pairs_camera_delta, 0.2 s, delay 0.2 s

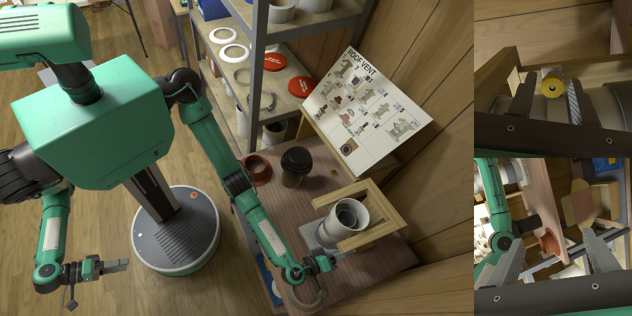R -390 368 831, 87 3 49, -42 57 71, 68. L 385 331 856, 94 -30 18, -10 28 95, 38. Base. Camera 1813, -1 -55 -83

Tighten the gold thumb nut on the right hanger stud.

R: position x=+0 y=+0 z=+0 | L: position x=+1 y=+0 z=+0 rotation rx=-18.9 ry=+6.1 rz=-3.7 | base forward=+0 left=+0 turn_left=+0.0
